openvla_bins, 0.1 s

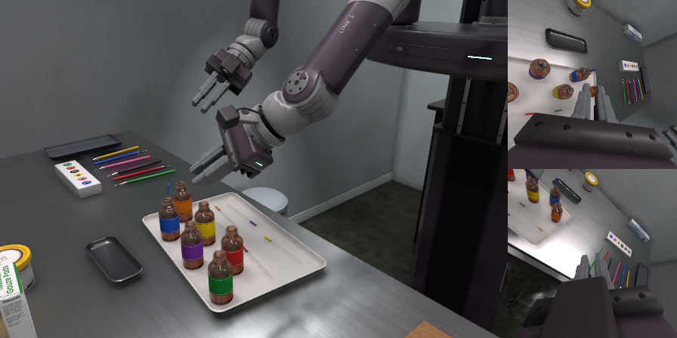R -114 -142 904, -59 77 -25, -79 -62 -5, 14. L -86 10 688, -75 52 41, -27 -81 53, 13. Camera 1252, -1 -92 -40

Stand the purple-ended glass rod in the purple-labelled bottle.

128 128 128 120 140 124 37 130 127 128 139 124 120 34
